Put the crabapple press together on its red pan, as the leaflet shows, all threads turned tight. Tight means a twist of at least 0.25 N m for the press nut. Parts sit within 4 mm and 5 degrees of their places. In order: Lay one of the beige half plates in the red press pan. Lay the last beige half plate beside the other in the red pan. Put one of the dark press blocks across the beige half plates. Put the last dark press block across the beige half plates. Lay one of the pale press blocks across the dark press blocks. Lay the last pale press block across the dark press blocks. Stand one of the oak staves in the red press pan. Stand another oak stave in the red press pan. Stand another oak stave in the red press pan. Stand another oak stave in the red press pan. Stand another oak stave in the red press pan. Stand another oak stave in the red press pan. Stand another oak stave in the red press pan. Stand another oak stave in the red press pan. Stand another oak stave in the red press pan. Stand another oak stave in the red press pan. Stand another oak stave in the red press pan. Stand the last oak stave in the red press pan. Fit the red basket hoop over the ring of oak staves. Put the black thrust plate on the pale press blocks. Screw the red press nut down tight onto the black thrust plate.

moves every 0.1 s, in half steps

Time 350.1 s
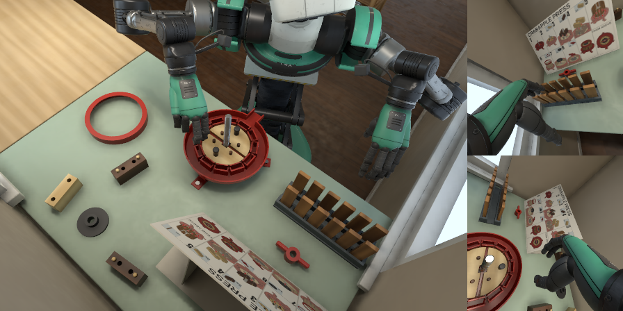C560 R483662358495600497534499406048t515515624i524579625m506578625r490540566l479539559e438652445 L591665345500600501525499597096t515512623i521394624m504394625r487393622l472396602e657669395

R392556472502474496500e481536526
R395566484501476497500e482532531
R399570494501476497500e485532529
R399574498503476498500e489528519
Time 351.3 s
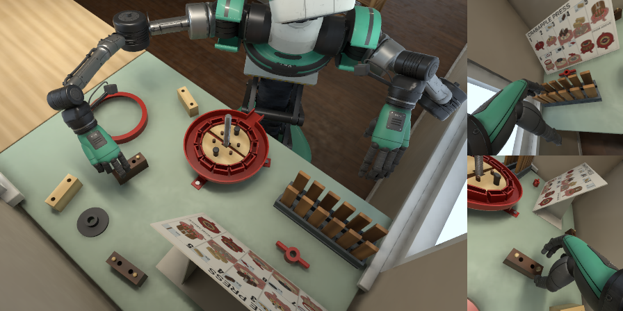C560 R431701354500600500566500425048t515515624i524579625m506578625r490540566l479539559e434667449 L591665345500600501525499597096t515512623i521394624m504394625r487393622l472396602e657670395

hold
hold
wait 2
R497520502
R495540503
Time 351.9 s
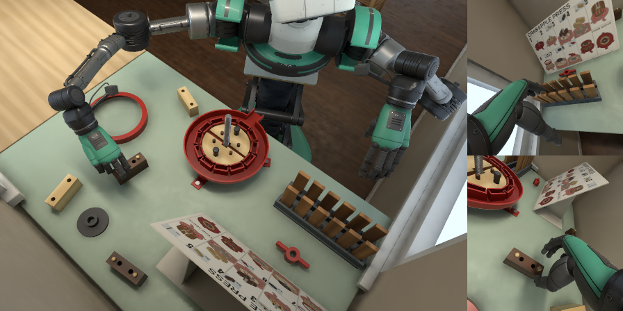C560 R431703354500600500566500425048t515515624i524579625m506578625r490540566l479539559e434668449 L591665345500600501525499597096t515512623i521394624m504394625r487393622l472396602e657670395

R497548502
R500542500498498501500
R502532499
R500524500t500503500i500497500m500497500e499500503
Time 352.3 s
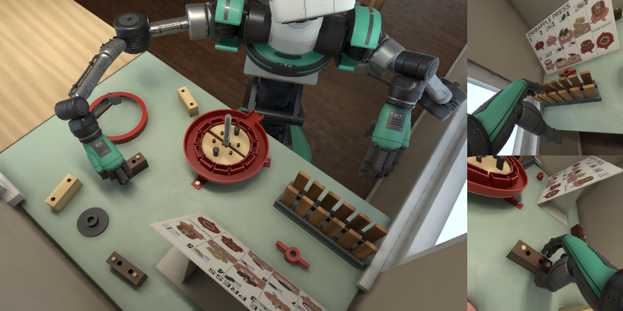C560 R430713354499600500566500425048t515515624i524579625m506578625r490540566l479539559e434671450 L591665345500600501525499597096t515512623i521394624m504394625r487393622l472396602e657670395

R500512500t500505500i500495500m500495500
Rt500505500i500495500m500495500
Rt500504500i500495500m500495500
Rt500504500i500495500m500495500
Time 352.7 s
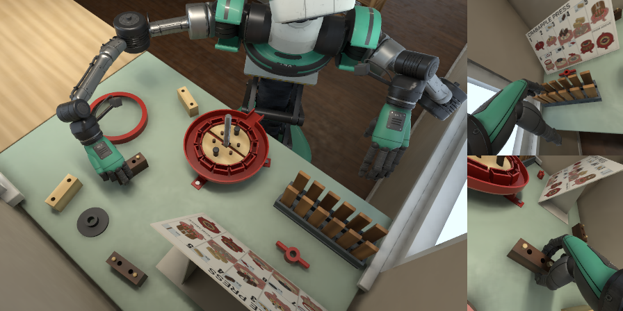C560 R430714354499600500566500425039t515520624i524574625m506573625r490540566l479539559e434670450 L591665345500600501525499597096t515512623i521394624m504394625r487393622l472396602e657670395

Rt500504500i500495500m500495500
Rt500504500i500495500m500495500
Rt500504500i500495500m500495500
Rt500501500i500499500m500499500
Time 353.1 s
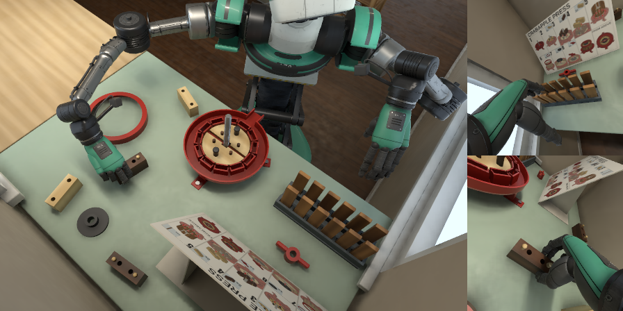C560 R430714354499600500566500425029t515523625i524568626m506567626r490540566l479539559e434670450 L591665345500600501525499597096t515512623i521394624m504394625r487393622l472396602e657670395

Rt500508498i500498499m500497498r500500499l500500499
Rt501515496i499495498m500495497r500500497l500500497
Rt501518495i499492498m500492497l501500497
R501496502t501516496r500500497
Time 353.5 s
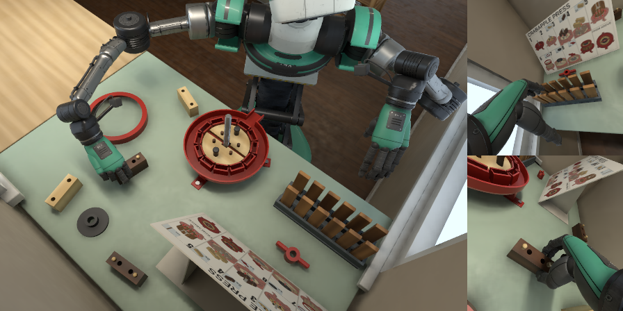C560 R430714354499600500566500425027t515525624i524568625m506567625r490540563l479540557e434670450 L591665345500600501525499597096t515512623i521394624m504394625r487393622l472396602e657670395

R509478499t501516496i499491498m500491497r500500497l501501498
R524458497l500500498
R556438491500498500500r500500497l500500498
R587426485500496500500l500500498
